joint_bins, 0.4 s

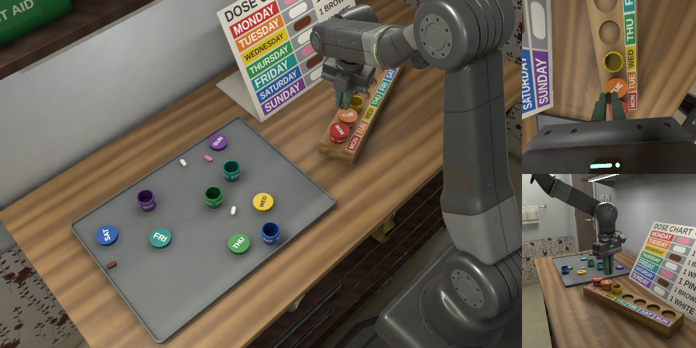R joints 13 39 81 0 60 -120, 554 -177 950, 0 1 -100, -95 -30 0, 9. Torso joints 451. Base. Camera 45 540 1856, 44 -39 -81, -68 -74 -2

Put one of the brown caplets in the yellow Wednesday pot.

147 142 113 129 130 103 1 128 128 128 128
